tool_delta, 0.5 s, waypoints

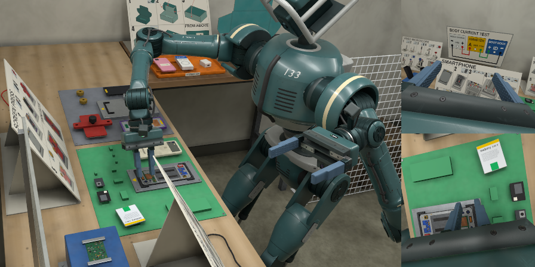R -80 799 1092, 17 91 -37, -91 0 -42, 27. L 234 506 756, -83 11 -55, -53 13 83, 110. Base. Camera 862, 5 51 86, 100 -10 0

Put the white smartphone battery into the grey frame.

R582570550506547492543 L500500500
